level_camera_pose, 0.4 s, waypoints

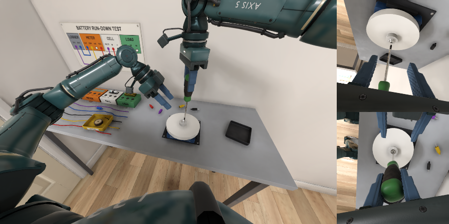R 71 182 354, 1 100 -1, -19 1 98, 29. L 2 259 371, 64 76 -10, 17 -2 99, 56. Base. Camera 1242, 0 65 76, 100 0 0
R518545338501600499481501598029 L501565343564576490517498599056 B500500500

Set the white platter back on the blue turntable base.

R517545339501600500407501538000
